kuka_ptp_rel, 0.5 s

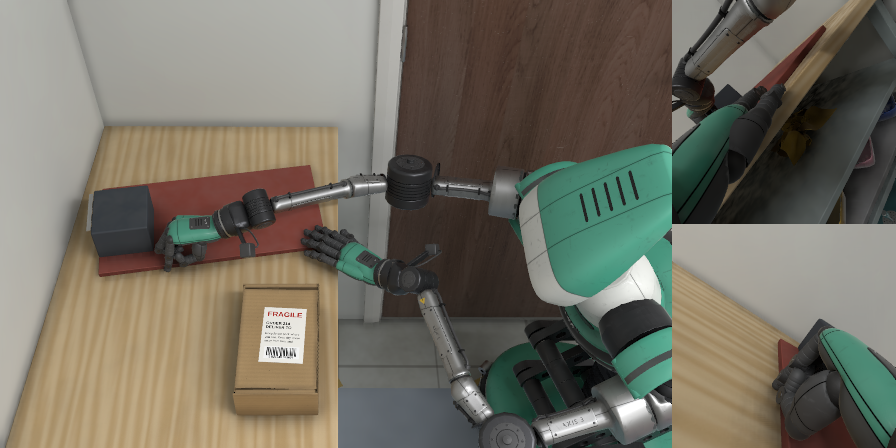R joints 116 33 -71 46 49 -34 35, 940 -317 830, 53 3 -85, 84 -17 52, 0, tips 21 44 80, 17 47 124, 6 44 75, -10 40 66, -22 38 60. L joints 103 4 -77 95 31 -51 42, 599 -256 768, 36 -35 -87, -49 73 -49, 31, tips 56 -104 75, 27 -146 94, 5 -155 101, -18 -144 97, -39 -122 85. Torso joints 25. Base. Camera 885 689 2024, -19 -64 -75, -96 28 0

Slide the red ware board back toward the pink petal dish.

R: PTP_REL {A1 -0.28, A2 2.25, A3 0.22, A4 0.98, A5 -3.37, A6 -1.12, A7 3.37}
R: GRIP(0.4)
L: PTP_REL {A1 0.07, A2 0.01, A3 0.07, A4 0.06, A5 0.06, A6 -0.06, A7 0.01}
L: GRIP(15.0)
L: SET_index({index_x -1.0, index_y 2.2, index_z 1.6})
L: SET_ring({ring_x 0.1, ring_y -0.7, ring_z 1.0})
SET_base({forward 0.0, left -0.1, turn_left -0.05})
